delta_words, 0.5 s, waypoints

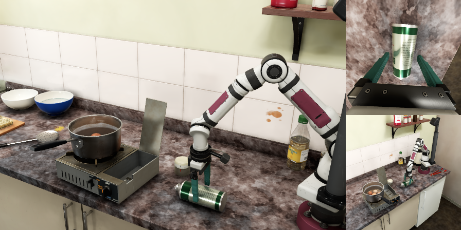R 108 716 1053, 7 99 12, -48 14 -86, 80. Camera 774, 1 39 92, 100 -2 0

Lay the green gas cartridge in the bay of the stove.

R right 1 down 6 away 1 tipaway 0 close 40
